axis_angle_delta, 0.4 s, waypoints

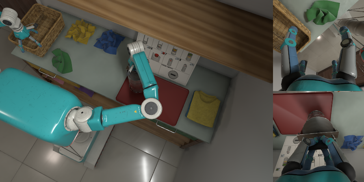R 428 -368 281, 1 0 -100, 74 68 1, 0, tips 0 -4 123, 5 0 123, 0 4 122, -6 0 124. L 340 298 275, -1 0 -100, 0 -100 0, 126, tips 0 73 123, 73 0 123, 0 -73 123, -73 0 123. Base. Camera -44 -583 1330, 31 14 -94, 40 -92 0

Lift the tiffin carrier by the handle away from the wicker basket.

right position: -0.7 -4.8 0.4; rotation: 1.00 0.06 -0.01 1.3; gripper: 0.1; thumb: 0.0 3.5 -3.5; index: -4.3 0.0 -5.5; middle: 0.0 -4.1 -5.2; ring: 4.4 0.0 -5.6
left position: -0.1 0.0 0.0; rotation: 0.41 -0.91 0.02 0.4
base: 0.0 0.0 0.0
